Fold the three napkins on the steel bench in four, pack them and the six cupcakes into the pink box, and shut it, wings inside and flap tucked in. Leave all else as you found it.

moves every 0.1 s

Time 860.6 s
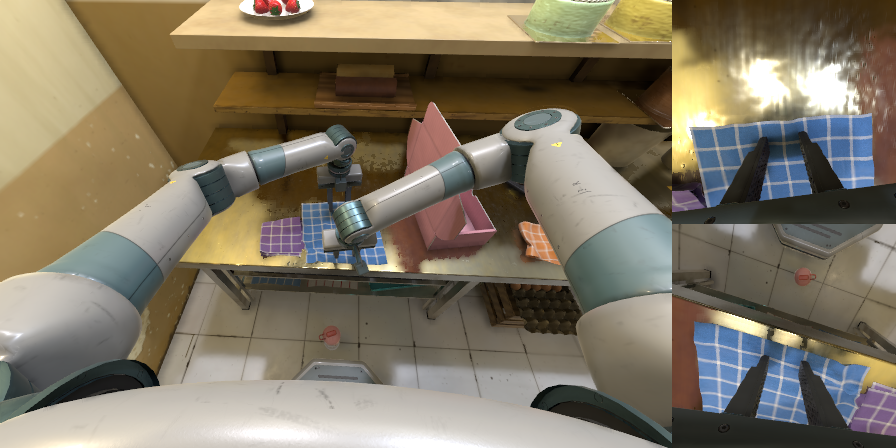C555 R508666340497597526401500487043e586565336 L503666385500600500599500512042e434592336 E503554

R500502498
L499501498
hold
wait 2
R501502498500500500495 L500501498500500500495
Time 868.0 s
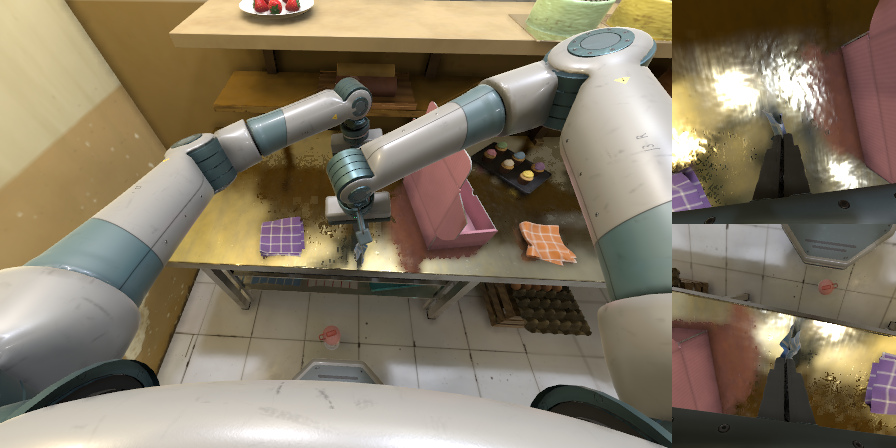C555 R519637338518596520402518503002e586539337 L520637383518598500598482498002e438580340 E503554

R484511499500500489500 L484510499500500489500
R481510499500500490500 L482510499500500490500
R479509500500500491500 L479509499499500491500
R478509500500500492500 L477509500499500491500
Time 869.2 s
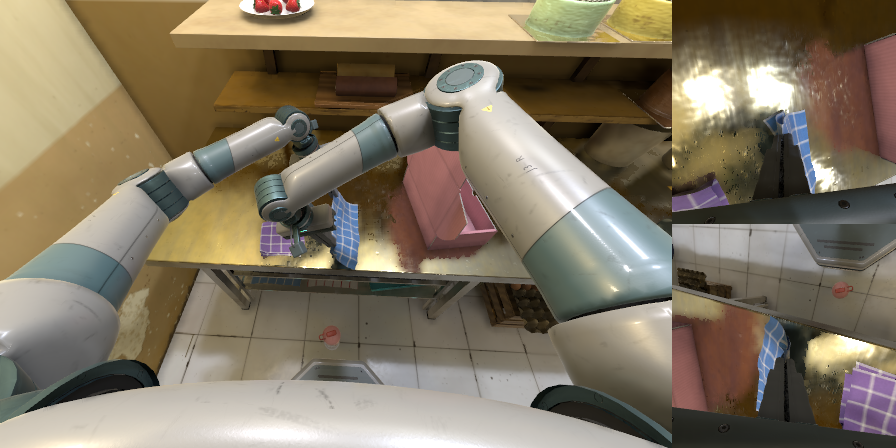C555 R498648339537591519407538503002e549550339 L500649384538593499593462498002e410592330 E503554

R483514499 L484514499e492506493
R484514500 L484514500
R485514499 L485514499
R487513500 L487513499
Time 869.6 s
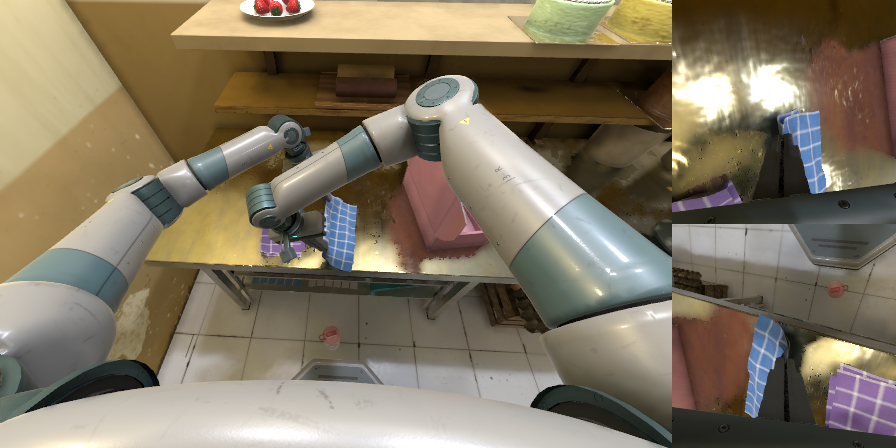C555 R493654339537591519407538503002e543554338 L494655384537593499593463498002e407595328 E503554

R488513500501499502500 L488512500501500502500
R489513499501499504500 L489513499501500503500
R491514499501500506500 L491513499500500506500
R492513499500500508500 L492514499500500508500
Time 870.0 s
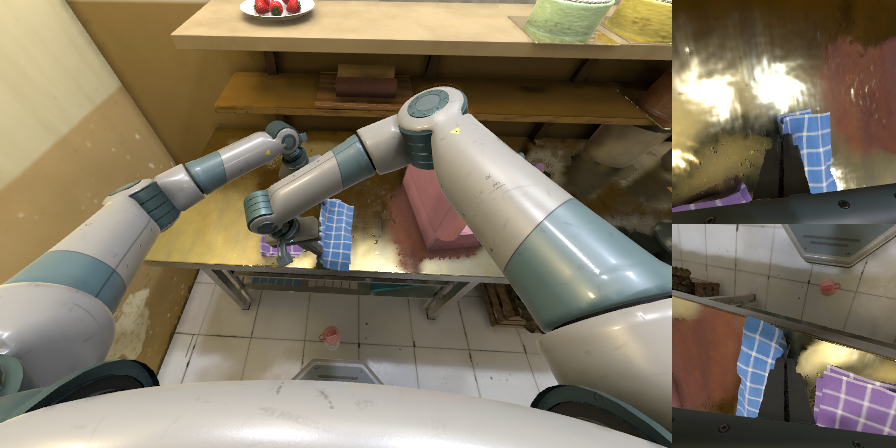C555 R489659339534592520406534502002e541558337 L490659384534594499594466498002e405596326 E503554

R493513500500500509500 L493513499500500510500
R493512500500500510500 L493512500501500510500
R494510499500500509500 L494509499501500509500
R495507499500500507500 L495506499501500507500
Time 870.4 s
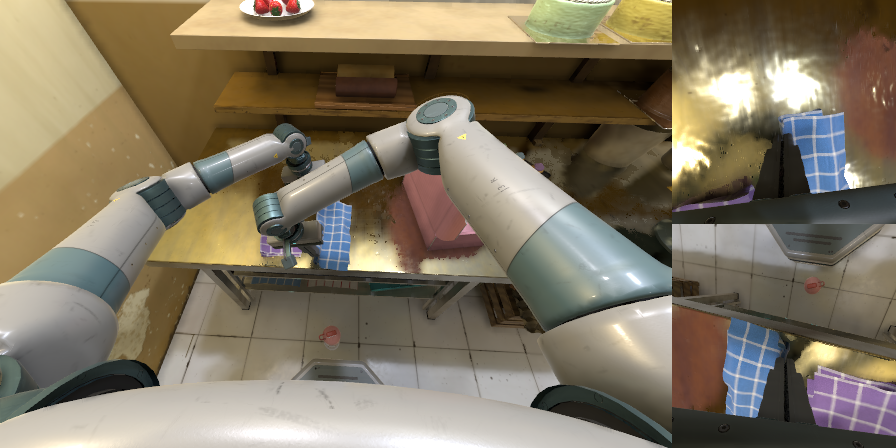C555 R486663339524595520403524502002e545562338 L488664384523597499597477498002e408596328 E503554

R498504499500500505500 L498503499
L499501499500500502500
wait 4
L501499499
R502499499 L502499499
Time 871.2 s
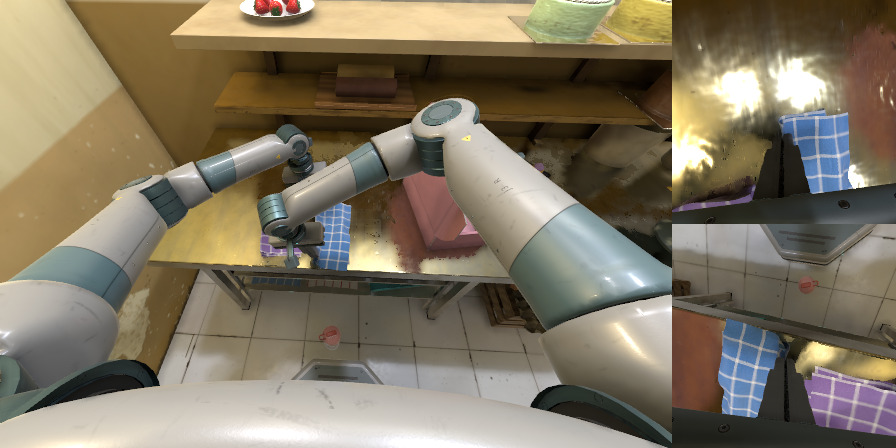C555 R486664339521596520402520502002e548563338 L487665384521598499598479498002e409595329 E503554

hold
hold
hold
hold
R501494499500500499500 L501493499
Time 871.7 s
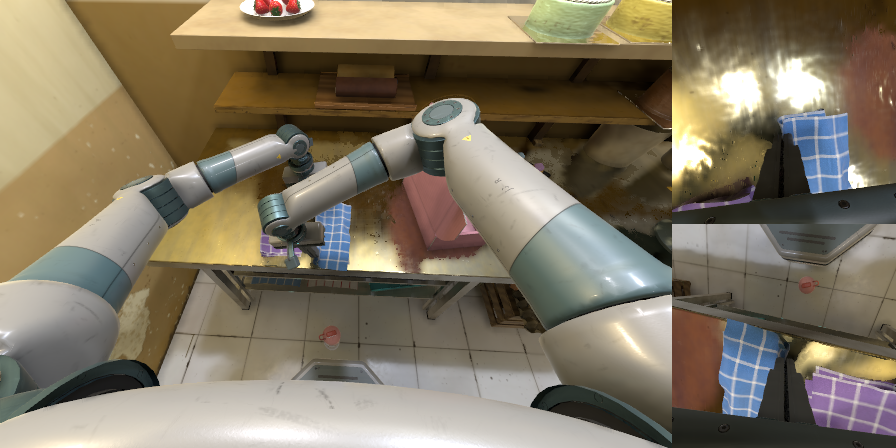C555 R486664339521596520402521502002e548563338 L487665384521598499598479498002e409595329 E503554

R502488499500500498500 L502487498500500499500
R502480499500500497500 L502480499500500498500
R503476498500500497500e495482501 L503476498500500497500
R504473498500500496500 L504473499500500496500
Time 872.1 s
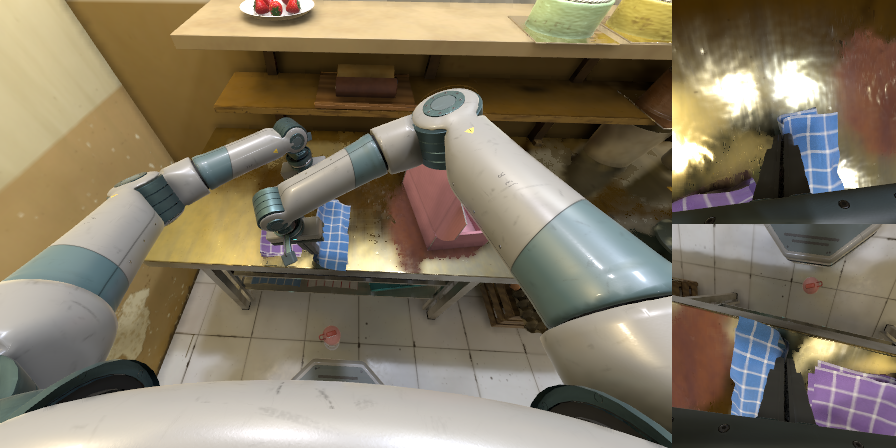C555 R487658339524595520403524502002e547559338 L488658384523597500597477498002e408594329 E503554

R505471499500500496500 L506470499500500496500
R507468499500500496500 L507468499500500496500
R509466499500500496500 L509466499499500496500
R511464499500500496500 L511464498499500496500
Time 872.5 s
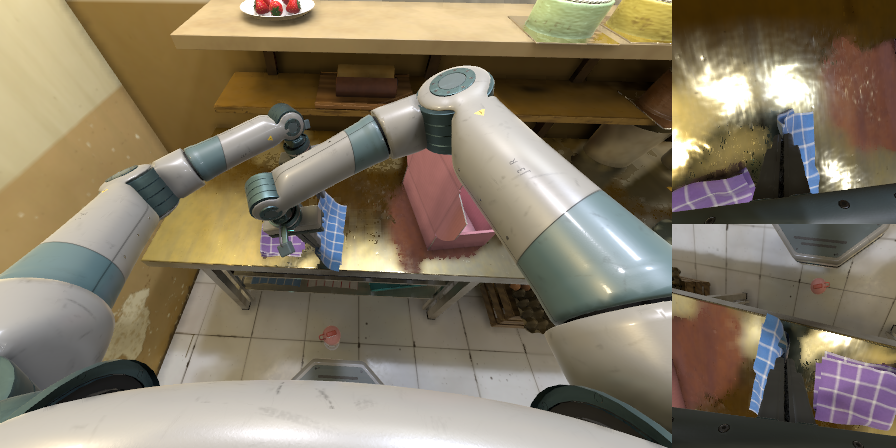C555 R489647339528594520404528502002e547551339 L490648384528596499596472498002e407590330 E503554

R511464498500500495500 L512464498500500495500
R511466499500500496500 L511466498500500496500
R510469498500500496500 L510469499500500496500
R509475499500500497500 L509474499
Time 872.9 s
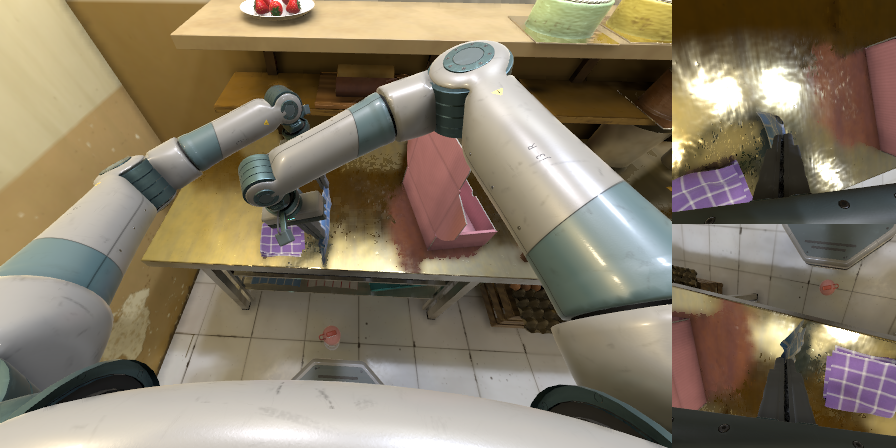C555 R492636339532593520405532502002e548544339 L494637384532595499595468498002e406586332 E503554

R507480499500500497500e500485499 L508480499500501498500
R505488499 L505488499
L502494499500500499500
hold
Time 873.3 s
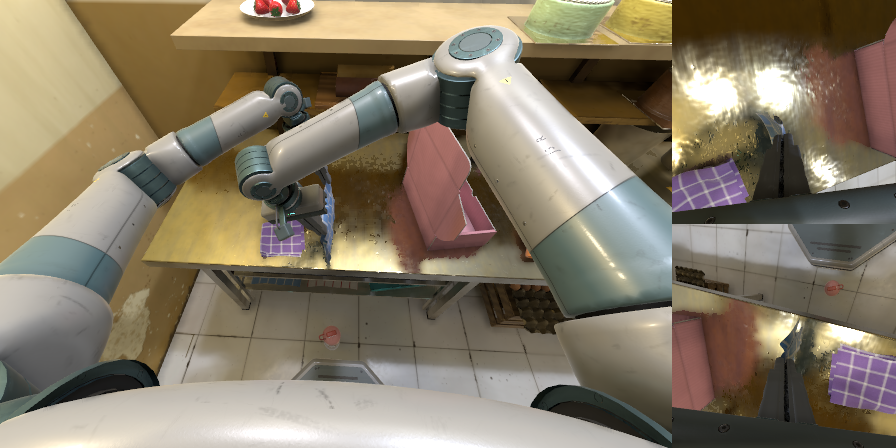C555 R493633339534592520406534502002e548540339 L495633384534594499594466497002e407584332 E503554

hold
L501499498
hold
hold
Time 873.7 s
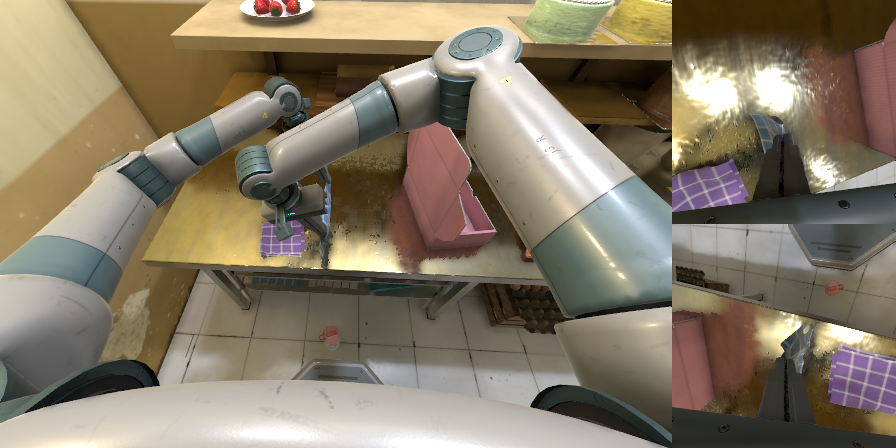C555 R493633339534592520406534502002e548540338 L495633384534594499594466498002e407584332 E503554

L501499499
hold
hold
hold
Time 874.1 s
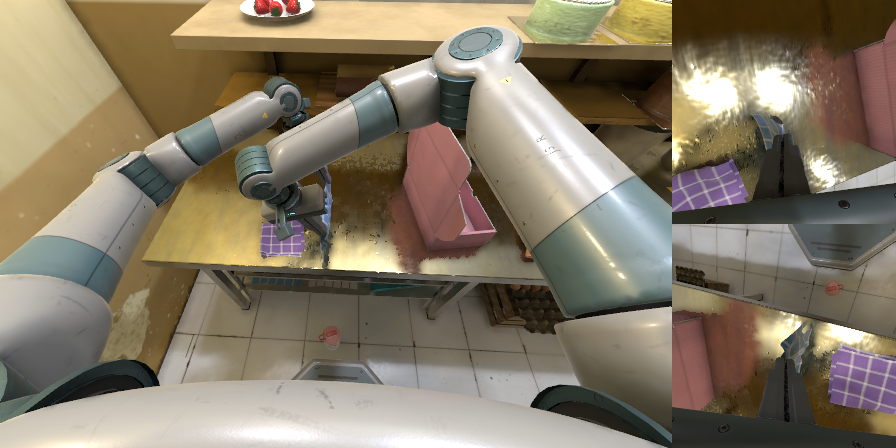C555 R493633339534592520406534502002e548540339 L495633384534594499594466498002e407584332 E503554

hold
hold
hold
hold
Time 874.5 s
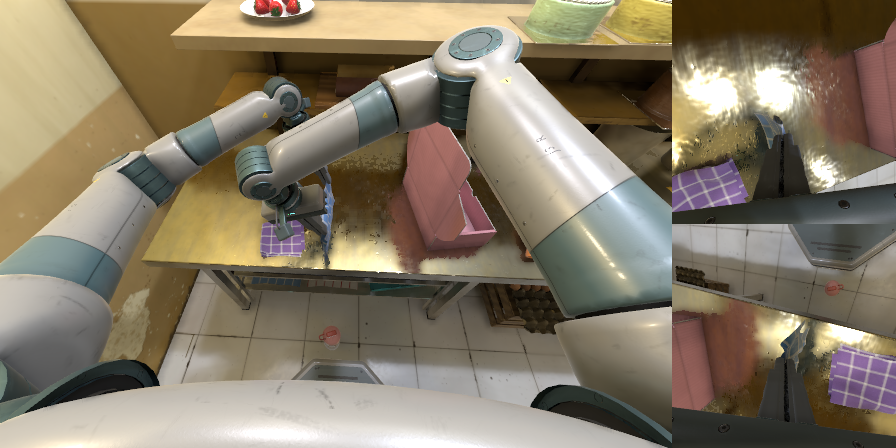C555 R493633339534592520406534502002e548540339 L495633384534594499594466498002e407584332 E503554

hold
hold
hold
hold
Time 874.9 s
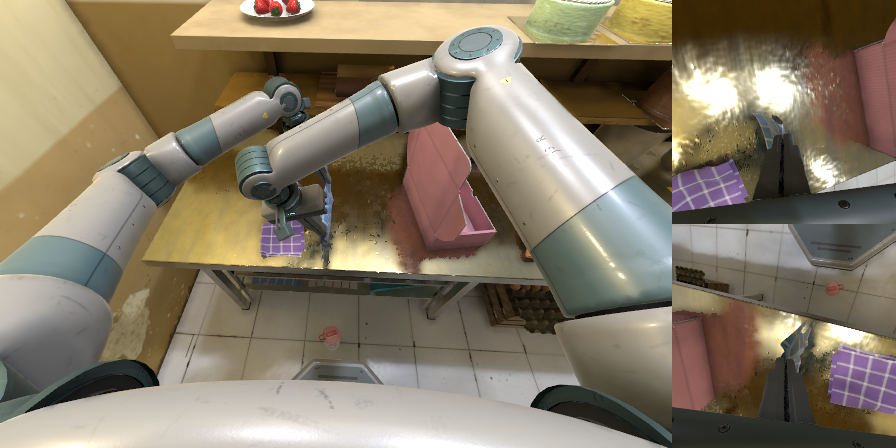C555 R493633339534592520406534502002e548540339 L495633384534594499594466498002e407584332 E503554

hold
hold
Re498492499
Re493480497
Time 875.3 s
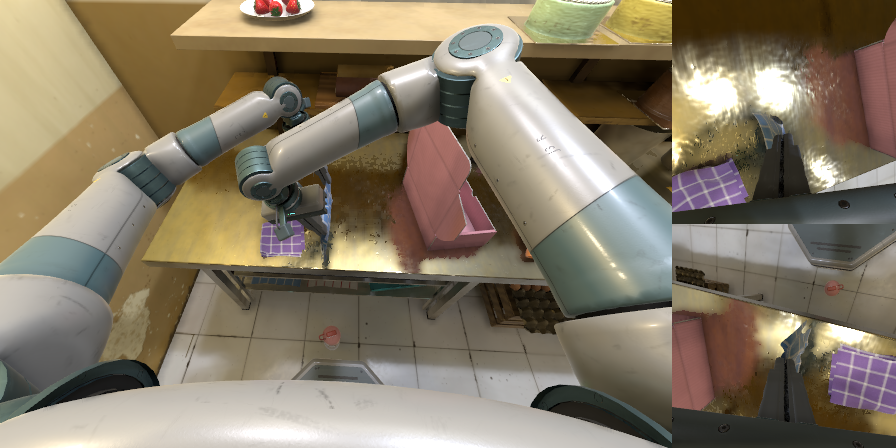C555 R493633339534592520406534502002e548539338 L495633384534594499594466498002e407584332 E503554

Re487468494
Re485464492
Re482465490
Re487474492
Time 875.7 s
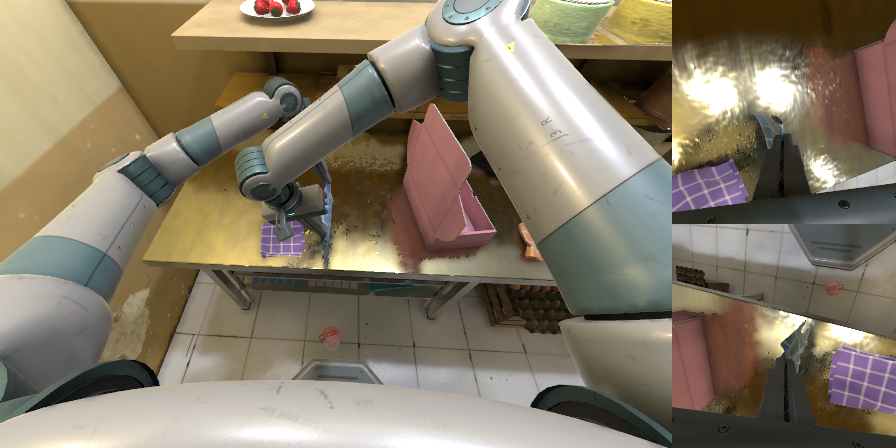C555 R493633339534592520406534502002e543528336 L495633384534594499594466498002e407584332 E503554

hold
hold
hold
hold
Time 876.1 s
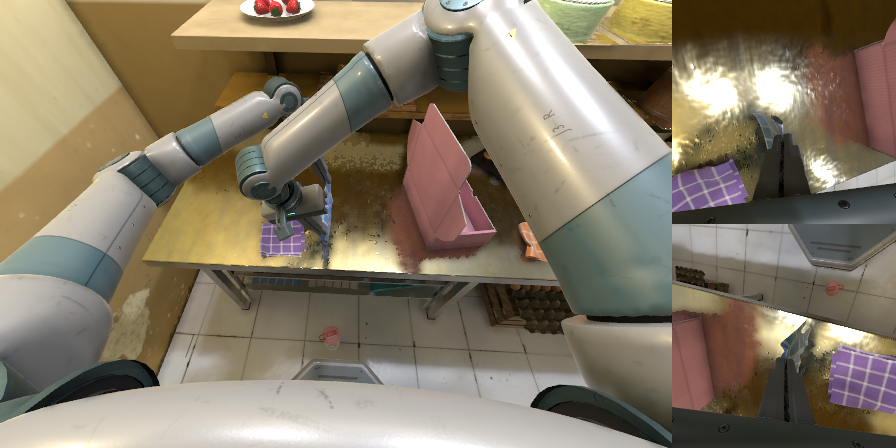C555 R493633339534592520406534502002e541524335 L495633384534594499594466498002e407584332 E503554

hold
R496499499500500503500 L496499499500500503500
R491499500500500507500 L490499500500500506500
R485499501501500511500 L484499501501500510500
R481500502501500514500 L481499502501500513500
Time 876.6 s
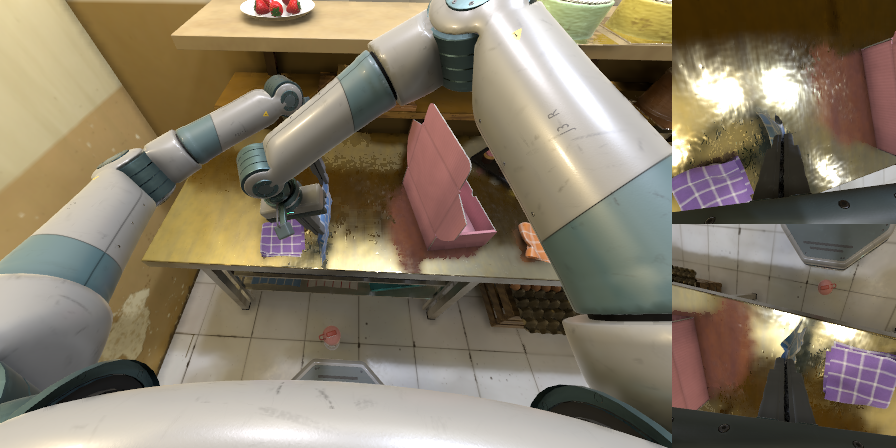C555 R491633339528594520404529502002e543524335 L492634385529596499596471498002e407583333 E503554

R479500502501500516500 L479499502501500516500
R479500502500500517500 L480499502500500517500
R483499502500500518500e528507505 L483499502500500518500
R488500500500500517500e529505504 L488500501501500518500
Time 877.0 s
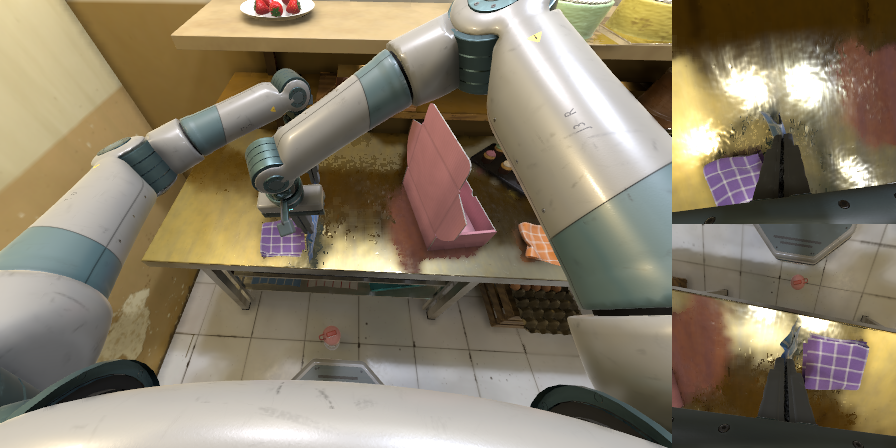C555 R484633340511597520401510502002e550526337 L485634385511599499599489498002e410578336 E503554

R494500500501500517500e534507504 L494501500501500520500
R499501499501500517500 L499501498501500521500e536482514
R502501499501500517500 L502501498501500523500e543476515
R504502499501500516500 L503501499501500523500e545472514
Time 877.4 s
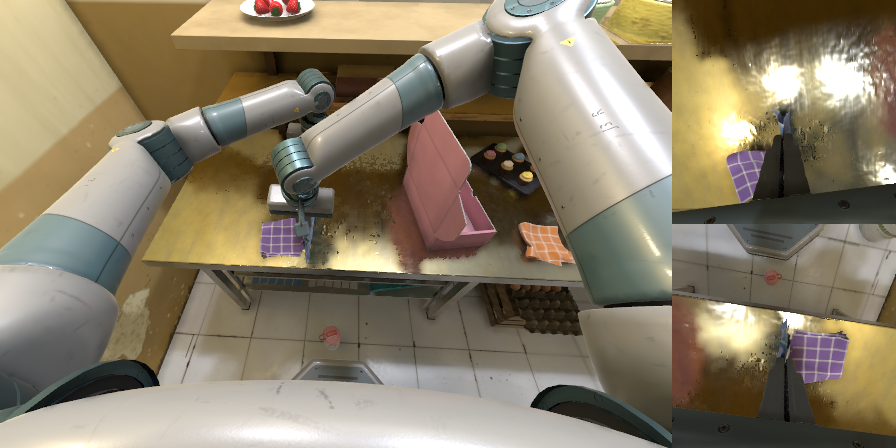C555 R482634340491597521400491502002e562528338 L484634386487599500599513498002e420572340 E503554

R504503499500500514500 L504502499501500521500e546473512
R505504498500500512500 L505503499501500517500e542477509
R508506498500500508500 L508505499501500512500e534482505
R511509498500500505500 L511508499501500507500e529490503
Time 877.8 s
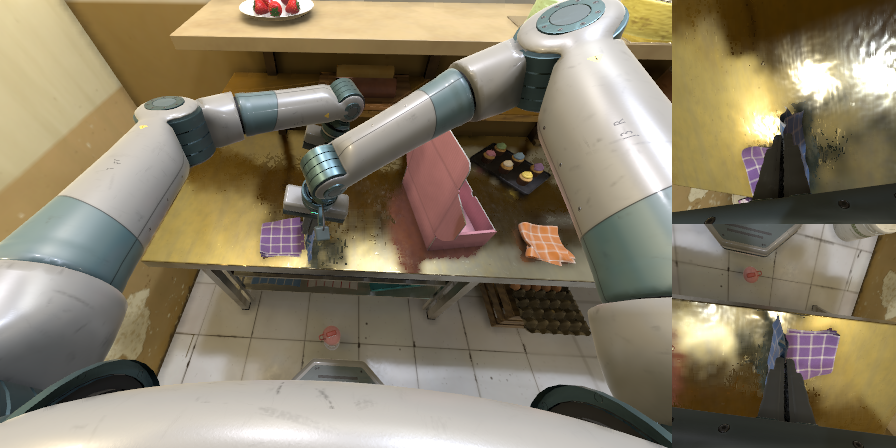C555 R483635340477595521403476502002e574533338 L485636386466594501594534498002e434563344 E503554

R515512498500500503500 L515510498500500504500e528501501
R518513498 L518513498e528508500
R519513498 L519512498
R519511499 L519511498
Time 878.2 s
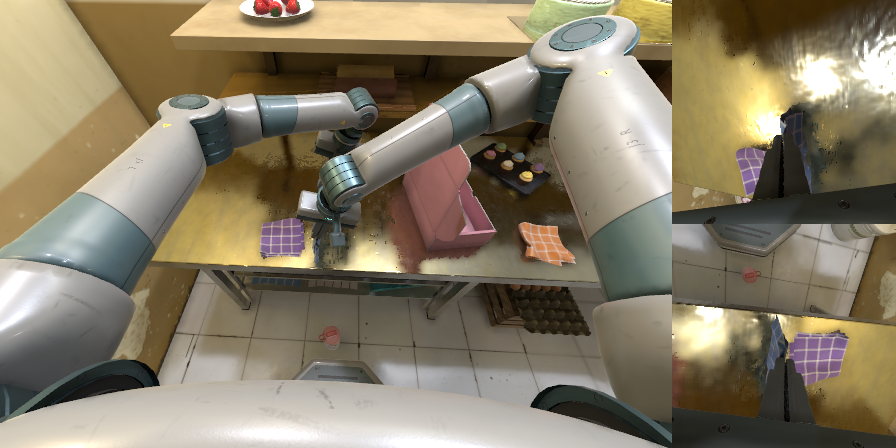C555 R489639340475594521404474502002e581538338 L490640386462593500593538498002e442564344 E503554

R518509498 L518509498
R517508498 L516509498
R516508498 L516508498501501499500
R516509499500501499500 L516508498
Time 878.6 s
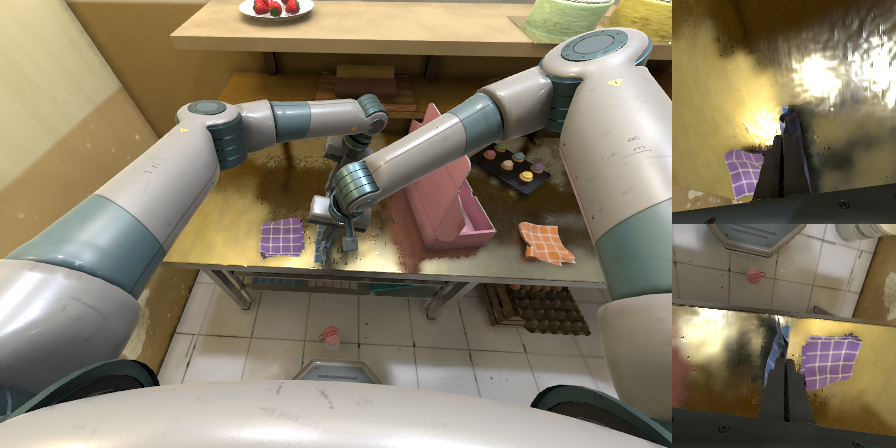C555 R495643340475594521404474502002e586540337 L496643385463593501593537498002e448566343 E503554

R516509498e510502498 L516508498501500498500
R516509498500500498500e510501498 L516508498500500498500
R516509498 L515509499
R515510498 L516510498500500498500
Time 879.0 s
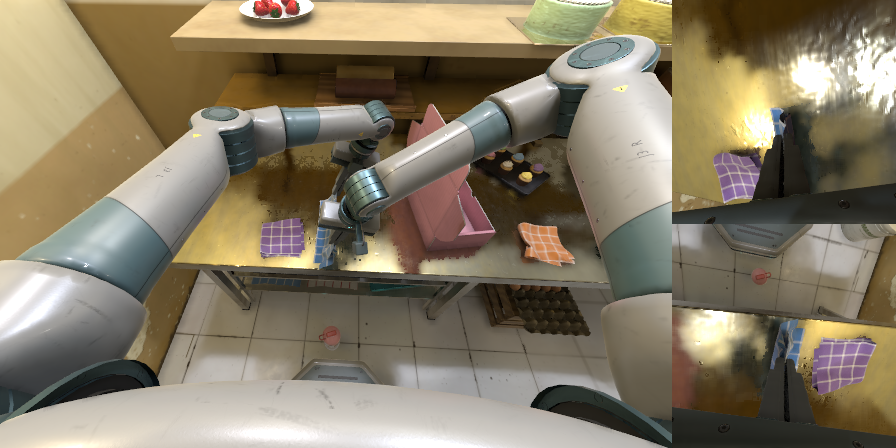C555 R500646340476595521403475503002e590542336 L502647385465594501593535498002e453568343 E503554

R515511498500500498500 L516511499500500497500
R516512499500500497500 L515512498500500496500
R515514499500500496500 L515514498500500495500
R515515499500500496500 L514515498500500494500
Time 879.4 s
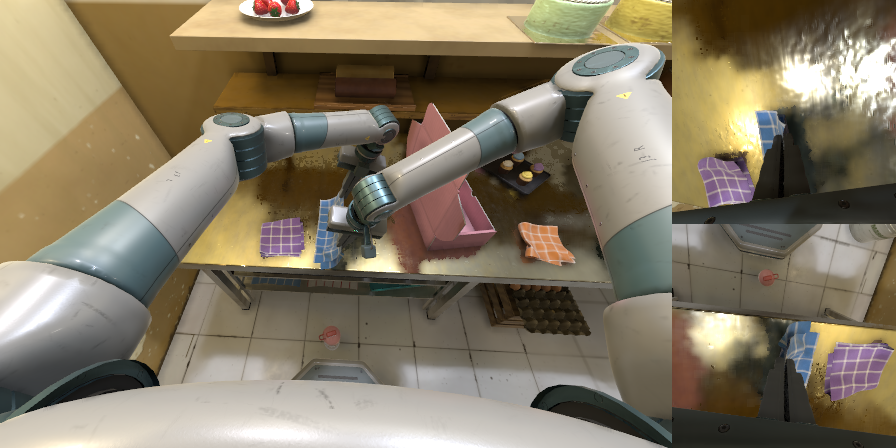C555 R505650340479595521403478502002e593544335 L507651385468595500595532497002e456571342 E503554

R514516498500500495500 L513516499500500494500
R514517498500500495500e496507501 L513516499500500493500
R513517498500500494500 L513517498500500491500
R512518498500500493500 L513517498500500489500
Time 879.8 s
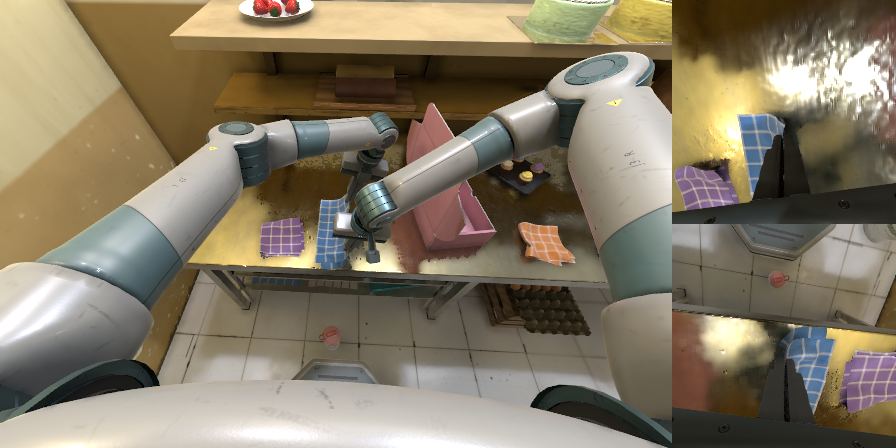C555 R510656339484597521401483502002e592546336 L512657385475597500597525497002e457574341 E503554

R512518498500500491500 L512517498500500488500
R512518499500500491500 L511517499500500487500
R510515499500500492500 L510515498500500488500
R508512499500501493500 L508511499500500490500
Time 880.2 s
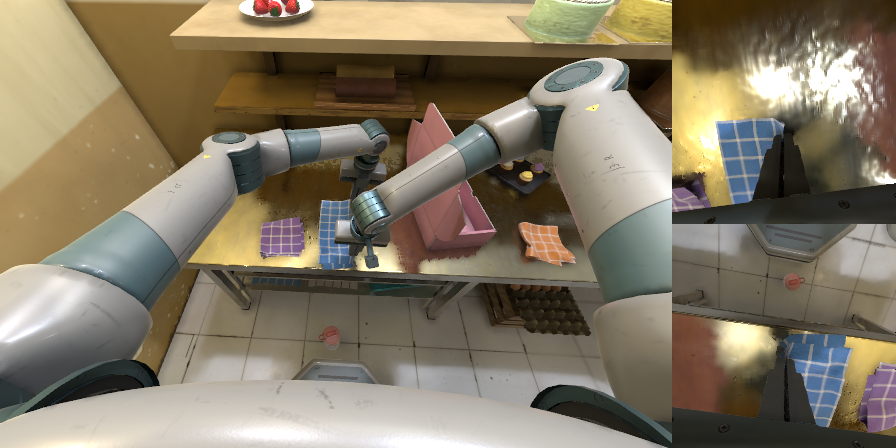C555 R515662339493598520400493502002e588549337 L516663385489599500599511497002e452579340 E503554

R505506499 L504507498500500494500
hold
L500500499
hold
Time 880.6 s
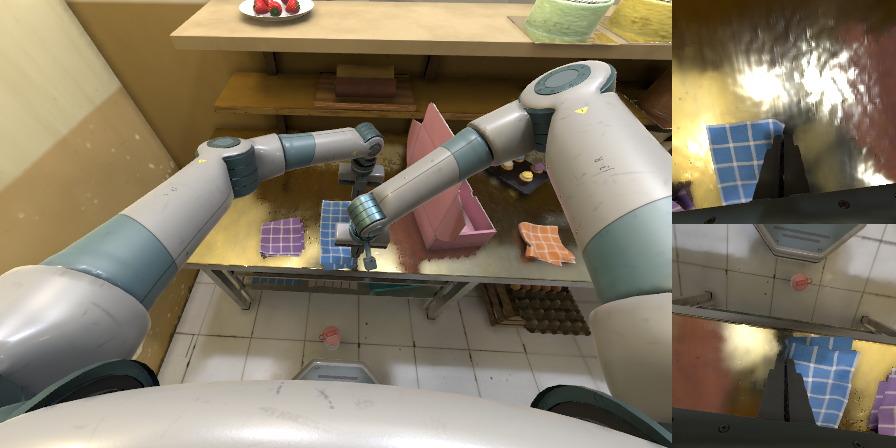C555 R516664339497598521400496503002e586549337 L517665385494600500600506497002e450581340 E503554

hold
hold
R499500499
R498500499 L498499499
hold
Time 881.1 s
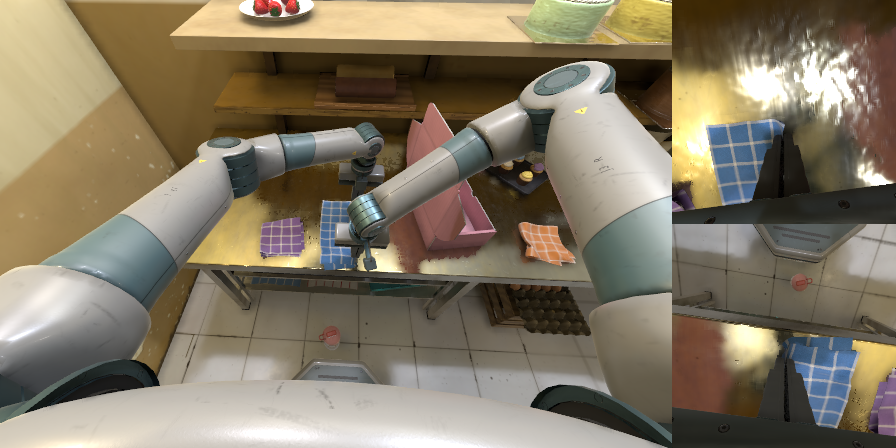C555 R516664339497598520400496503002e586550337 L517665385494600500600506497002e450581340 E503554

R498499499
hold
hold
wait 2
R501500499500499499510 L501499499500500498510
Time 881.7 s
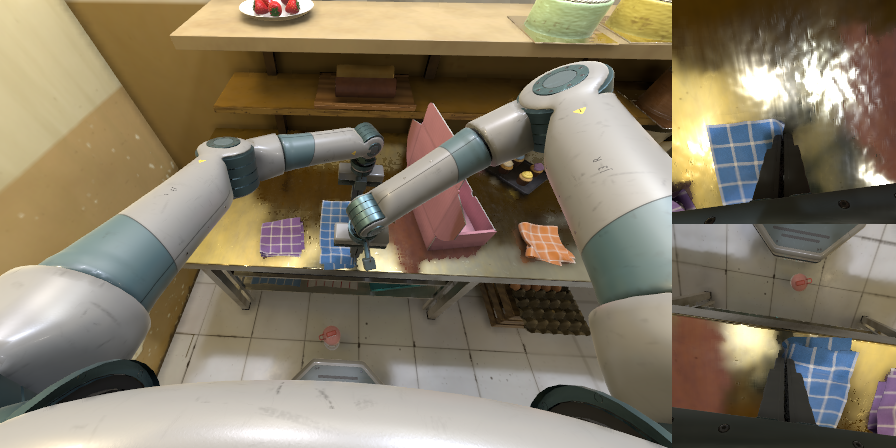C555 R515664339497598520400496503002e586550337 L517665385494600500600506497002e450581340 E503554

R503500499500499498514 L502500499500500497514
R504501499500500497500 L504500499500500496500
R505500499500500497503e500503500 L505500498500500496503
R506500498e503504499 L507499498
